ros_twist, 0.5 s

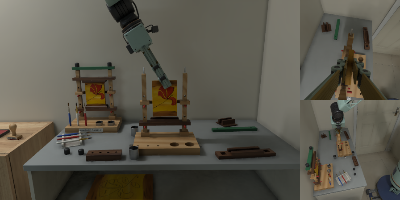R 837 113 269, 32 -39 -86, -76 -65 1, 15. Base. Camera 133 -440 402, 72 65 -23, 67 -74 -2

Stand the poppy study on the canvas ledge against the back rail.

twist: {linear: {x: 0.012, y: 0.008, z: -0.008}, angular: {x: 0.01, y: -0.01, z: -0.01}}
gripper: {position: 0.010}
cmd_vel: {linear: {x: 0.000, y: 0.000}, angular: {z: 0.000}}
